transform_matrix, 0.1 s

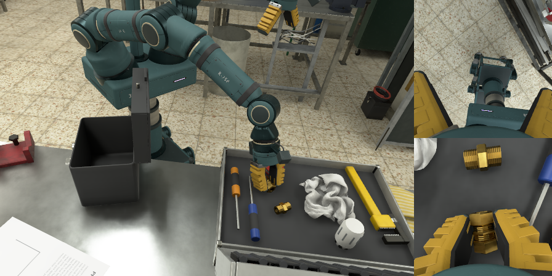R 791 -58 965, 41 -9 -91, -22 -98 0, 22. L 546 173 1246, 0 0 -100, 0 -100 0, 87. Camera 1051 -539 1537, -56 52 -64, 64 77 7
right matrix: 0.886 -0.219 0.408 0.791 -0.199 -0.976 -0.092 -0.058 0.418 0.001 -0.908 0.965; gripper: 0.022
left matrix: 1.000 0.001 0.000 0.546 0.001 -1.000 0.000 0.173 0.000 0.000 -1.000 1.246; gripper: 0.087

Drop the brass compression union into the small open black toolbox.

right matrix: 0.886 -0.219 0.409 0.774 -0.199 -0.976 -0.092 -0.061 0.419 0.000 -0.908 0.997; gripper: 0.006
